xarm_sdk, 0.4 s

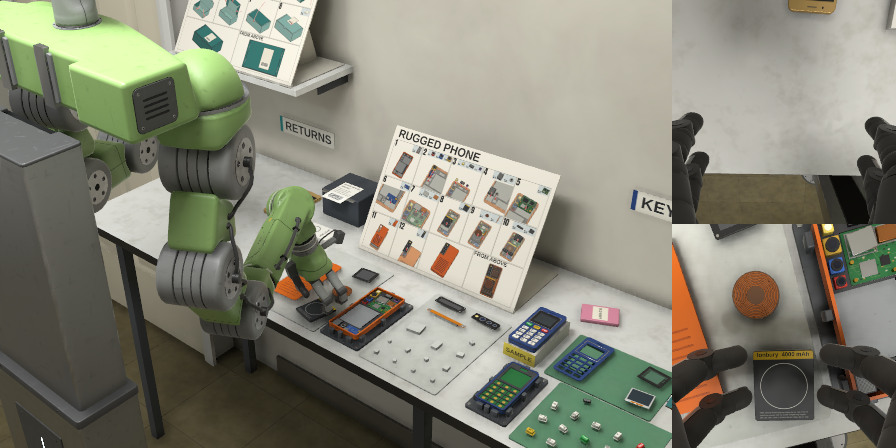R 451 -57 29, 25 -6 -97, -23 -97 0, 53, tips 18 -34 134, 18 34 134, -18 34 133, -18 -34 133. L 532 357 164, 0 0 -100, 0 -100 0, 126, tips 18 74 147, 18 -74 147, -18 -74 147, -18 74 147. Base. Camera -617 -1088 1077, 63 59 -50, 66 -75 -3
right.set_servo_cartesian([450.8, -56.8, 29.0, -179.9, -15.0, -13.2])
right.set_gripper_position(355)
right.move_thumb(18.4, -34.3, 134.0)
right.move_index(18.4, 34.3, 133.7)
right.move_middle(-18.4, 33.9, 133.4)
right.move_ring(-18.4, -34.0, 133.3)
left.set_servo_cartesian([531.5, 357.0, 164.1, 180.0, 0.1, 0.0])
left.set_gripper_position(850)
left.move_thumb(18.4, 74.0, 146.6)
left.move_index(18.4, -74.1, 146.5)
left.move_middle(-18.4, -74.1, 146.5)
left.move_ring(-18.4, 74.1, 146.5)
base.move(0.0, 0.0, 0.0)

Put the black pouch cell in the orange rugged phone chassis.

right.set_servo_cartesian([451.8, -55.9, 16.2, -179.9, -15.4, -13.2])
right.move_thumb(18.4, -34.1, 134.6)
right.move_index(18.4, 34.5, 133.6)
right.move_middle(-18.4, 33.8, 133.5)
right.move_ring(-18.4, -33.6, 133.4)
left.set_servo_cartesian([531.7, 356.9, 164.0, 180.0, 0.1, 0.0])
base.move(0.1, 0.0, 0.0)
